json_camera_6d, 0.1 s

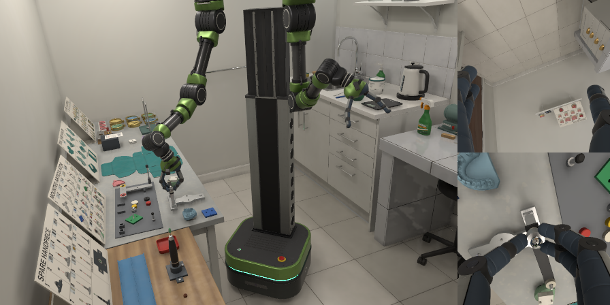R -257 157 1670, -4 92 40, -100 -1 -7, 11, tips 0 -15 145, 12 14 146, -12 13 146. L 519 -134 1394, 31 93 -21, 93 -34 -16, 126, tips 0 75 145, 12 -74 147, -12 -74 147. Base. Camera 1705, -8 -91 -40
{"right": {"position": [-0.257, 0.157, 1.670], "rotation": [0.064, 0.397, -0.916, -0.997, -0.007, -0.073], "gripper": 0.011, "thumb": [0.000, -0.015, 0.145], "index": [0.012, 0.014, 0.146], "middle": [-0.012, 0.013, 0.146]}, "left": {"position": [0.519, -0.134, 1.394], "rotation": [0.224, 0.142, 0.964, 0.925, -0.342, -0.165], "gripper": 0.126, "thumb": [0.000, 0.075, 0.145], "index": [0.012, -0.074, 0.147], "middle": [-0.012, -0.074, 0.147]}, "base": [0.000, 0.000, 0.000]}

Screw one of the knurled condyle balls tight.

{"right": {"position": [-0.257, 0.157, 1.669], "rotation": [-0.496, 0.382, -0.780, -0.868, -0.233, 0.437], "gripper": 0.000, "thumb": [0.000, -0.003, 0.140], "index": [0.012, 0.003, 0.142], "middle": [-0.012, 0.006, 0.143]}, "left": {"position": [0.520, -0.134, 1.393], "rotation": [0.224, 0.142, 0.964, 0.925, -0.341, -0.164], "gripper": 0.126, "thumb": [0.000, 0.075, 0.145], "index": [0.012, -0.074, 0.147], "middle": [-0.012, -0.074, 0.147]}, "base": [0.000, 0.000, 0.000]}
